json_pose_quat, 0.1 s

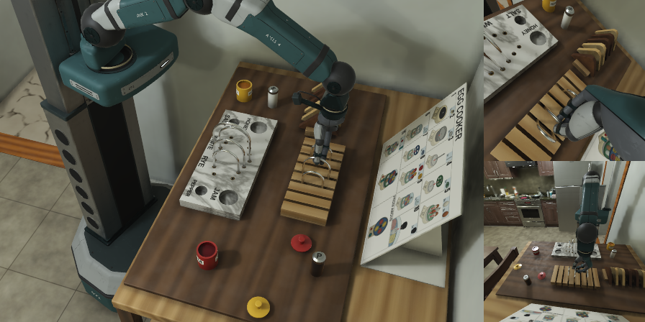R 670 99 104, 19 -57 -80, -25 76 -60, 2, tips 15 36 124, 21 53 125, 4 54 126. Base. Camera 1046 -739 1066, -40 55 -73, 81 59 0
{"arm": {"position": [0.670, 0.099, 0.104], "rotation": [0.050, -0.153, 0.936, -0.313], "gripper": 0.002, "thumb": [0.015, 0.036, 0.124], "index": [0.021, 0.053, 0.125], "middle": [0.004, 0.054, 0.126]}, "base": [0.000, 0.000, 0.000]}

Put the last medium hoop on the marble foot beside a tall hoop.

{"arm": {"position": [0.670, 0.100, 0.110], "gripper": 0.001, "thumb": [0.015, 0.040, 0.123], "index": [0.021, 0.053, 0.124], "middle": [0.004, 0.052, 0.125]}, "base": [0.000, 0.000, -0.001]}
